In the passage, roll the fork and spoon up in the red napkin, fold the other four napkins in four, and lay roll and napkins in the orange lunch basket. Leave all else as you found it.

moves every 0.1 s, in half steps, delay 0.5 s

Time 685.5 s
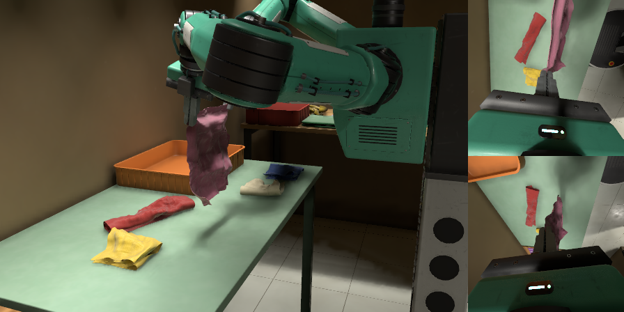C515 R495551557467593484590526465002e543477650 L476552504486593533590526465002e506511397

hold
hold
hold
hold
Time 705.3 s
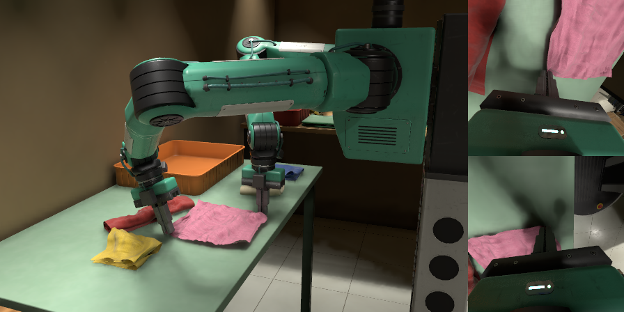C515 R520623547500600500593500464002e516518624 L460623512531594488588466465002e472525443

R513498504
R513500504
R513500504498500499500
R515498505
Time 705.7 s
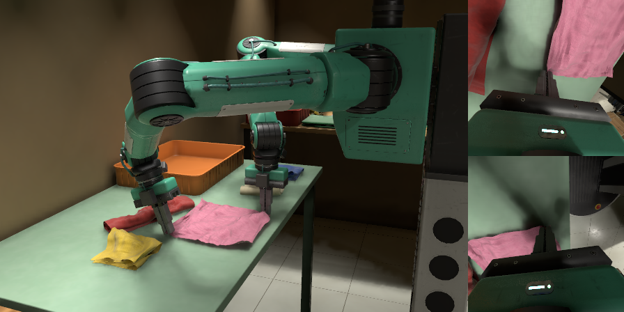C515 R522623548500600499593500464002e516518626 L460623512531594488588466465002e472525443

R515498505499500497500
R513498504
R513498504
R513500504
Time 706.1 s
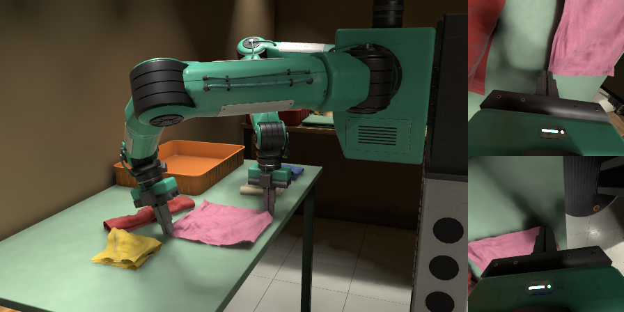C515 R525623548501600499593499464002e516518626 L460623512531594488588466465002e472525443

R513500506499500497500
R515498505
R515498505
R513500504
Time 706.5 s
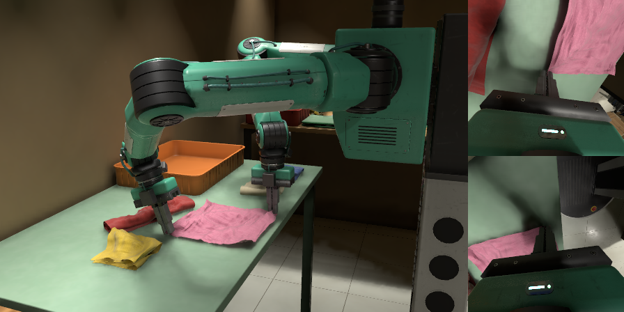C515 R527623549502600499593497464002e517519627 L460623512531594488588466465002e472525443

R512500504499500497500
R513498504
R512498504
R509500504
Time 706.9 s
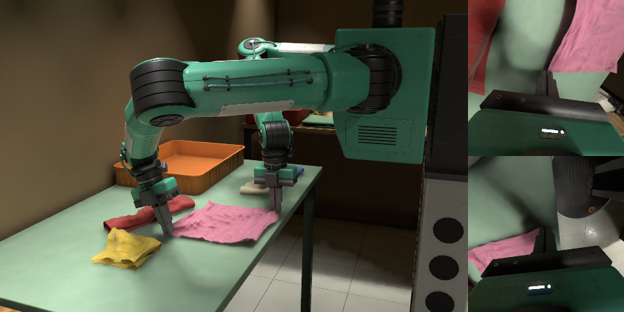C515 R530623550503600498593496464002e517519628 L460623512532594488588466465002e472525443

R507500504
hold
hold
R500498500
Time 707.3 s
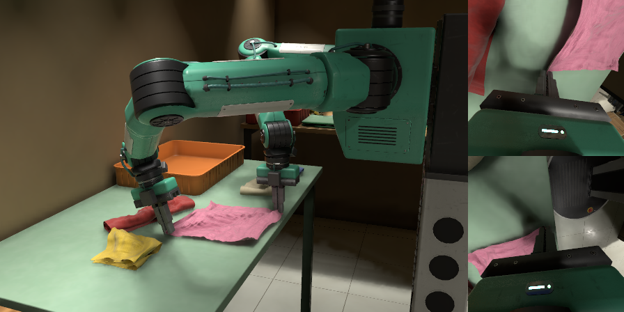C515 R531623550504600498593495464002e518520629 L460623512532594488587466465002e472526443

R495498497502500501500e497496492
R490500497e496492489 Le499506502
R490500497e498496495
hold
R500498500
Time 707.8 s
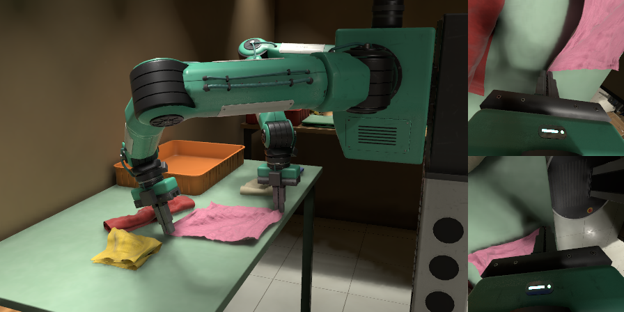C515 R532623551504600498593495464002e518520629 L460623512532594488587466465002e471526443

R502498501502500501500
hold
hold
L504498500500500500510
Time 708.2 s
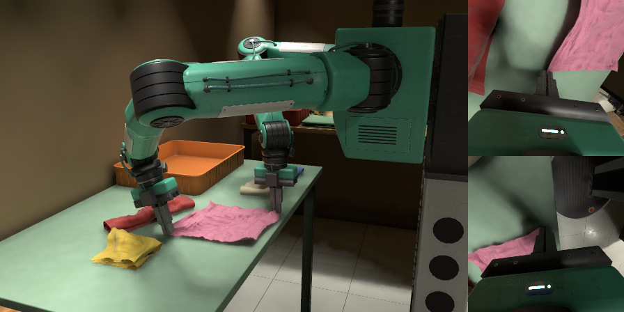C515 R529623550504600498593496464002e517519628 L460623512531594488588466465002e472526443

L505496498
L507496499
L509496500500500500504
L507496499
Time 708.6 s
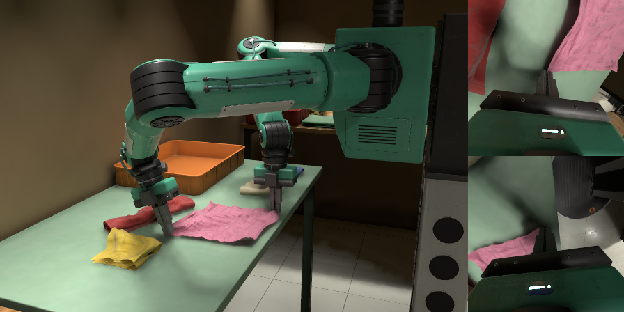C515 R529623550503600499593497464002e517518627 L460623512531594488588466465002e472526443

L505494498
L500490500499500502500
L495484502500500504500
L490476502502498505500
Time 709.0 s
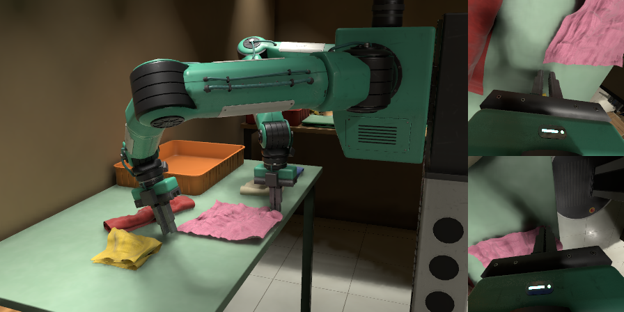C515 R529623550504600499593496464002e517518627 L461622512532594488588466465012e472526442

L488470501504498506500
L493466501503500508500
L502464501502500510505
L522460495504500511500
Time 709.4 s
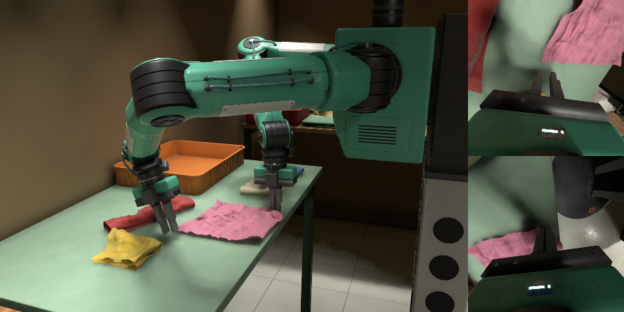C515 R529623550504600499593496464002e517518627 L461621512531594488588467465016e472525442

L545456486504500511506
L564456478504500511500e527476451
L577460475504500511504e529476450
L581470475504500511500e530486452
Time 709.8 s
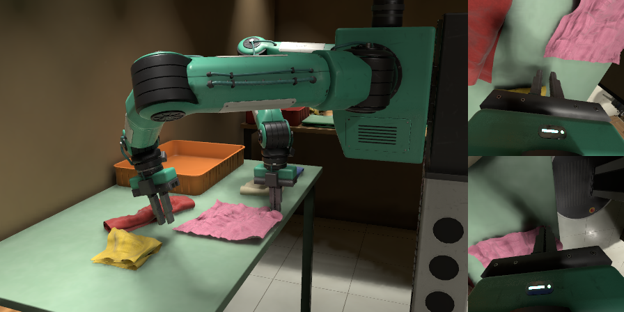C515 R529623550504600499593496464002e517518627 L459615512526596490590472465016e473523439

L580480477503500508500e528496458
L580494477502500505500e524504465
L581504475502500505500e522506469
L586510475502500505500
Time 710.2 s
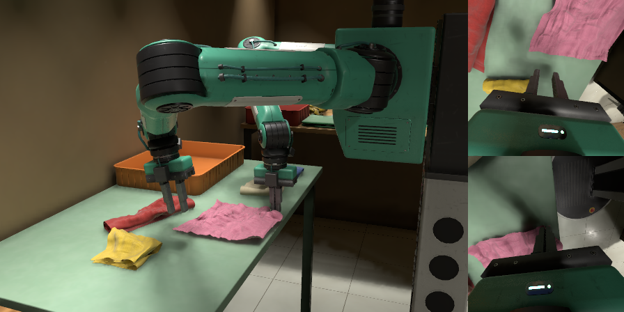C515 R529623550504600499593496464002e517518627 L469606508518598493592481465030e477518430

L583510476503500504503
L571510482501500503500
L555506487
L532502494
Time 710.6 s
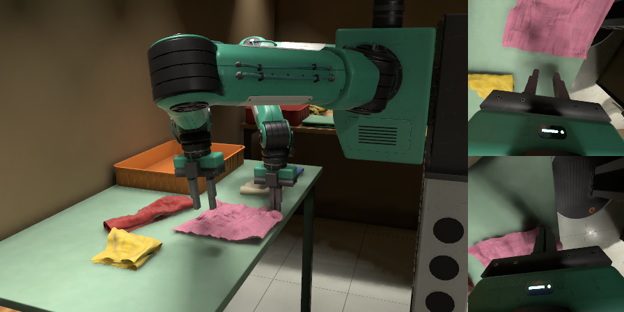C515 R529623550504600499593496464002e517518627 L486603503511599495593488464030e484516420

L513500497
hold
hold
hold
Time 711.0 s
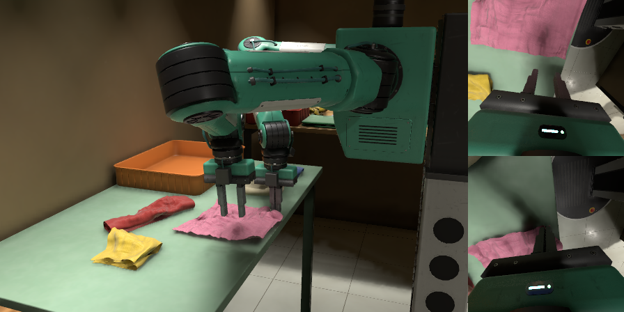C515 R529623550503600499593496464002e517518627 L502605498508600497593491464033e488519414

hold
L514512507501502503500
L527526513503502504510
L536534518503500504500e475516532
L536536518500500504500
L532532516500500504500
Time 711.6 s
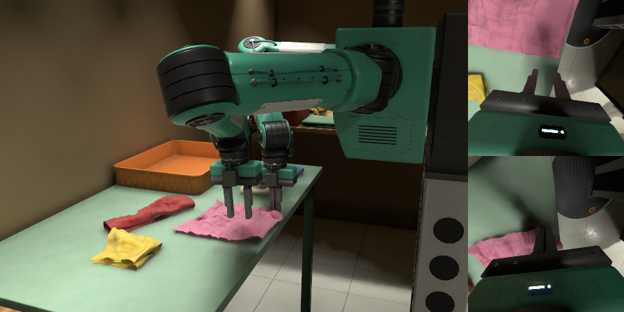C515 R529623550504600499593496464002e517518627 L504606497509600496593491464033e489520413

L527526513
L517514506502500501500
hold
L502498501
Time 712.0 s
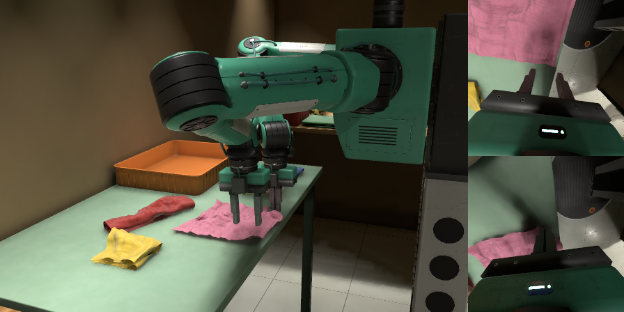C515 R529623550503600499593496464002e517518627 L509611499507600498593493464043e486522417

hold
hold
hold
L502514501
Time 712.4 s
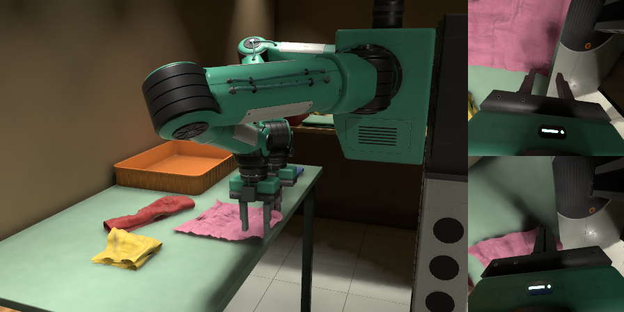C515 R529623550504600499593496464002e517518627 L514616502505600498593495464043e482527423

L504530502
L504534502e498528504
L501528503e504534496
L502518501e505526498
Le502510501
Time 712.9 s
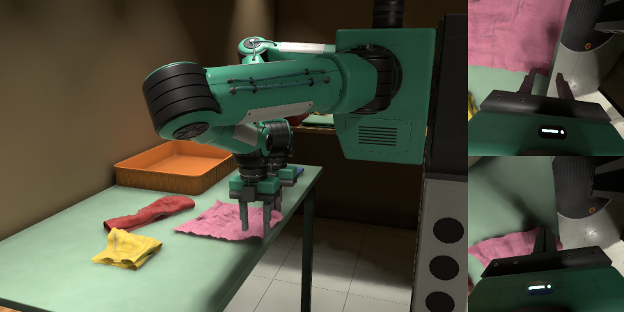C515 R529623550504600499593496464002e517519627 L514616502505600498593495464043e482527423

hold
hold
hold
L502500501
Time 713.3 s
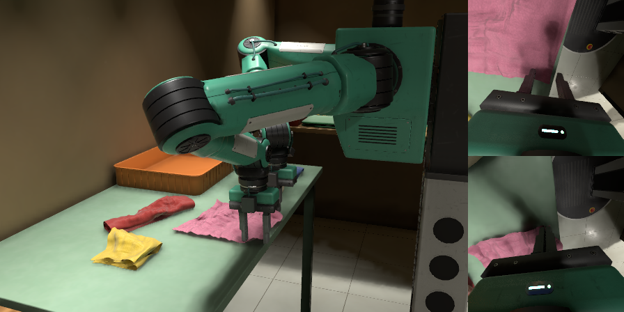C515 R529623550504600499593496464002e517518627 L514623502505600498593495464043e482532423

L502502501
L502502501
L502504501
hold
L502502501500500500496
L499502502
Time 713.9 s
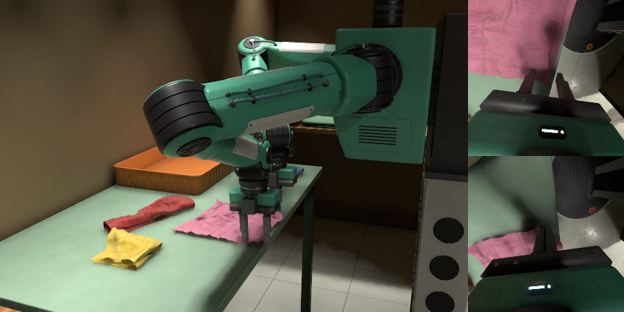C515 R529623550504600499593496464002e517518627 L514624502505600498593495464043e482533423

L496502503498500499496
L494502504
L493502505500500500496
L493502505
L494502504500500500496
